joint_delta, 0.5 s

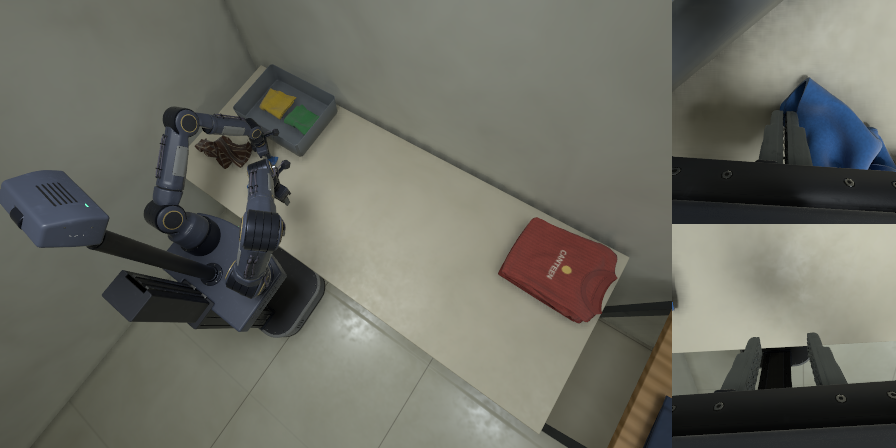R joints -8 25 24 116 -33 57 53, 360 -79 262, 0 0 -100, 1 -100 0, 44. L joints 6 63 -4 79 -27 38 -28, 548 242 26, 0 0 -100, -65 -76 0, 2. Torso joints 589. Base. Camera 180 -630 1341, 18 28 -94, 56 -82 -13

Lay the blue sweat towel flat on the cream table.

R500500500500500500500500 L474426506537506546502498 B500500500
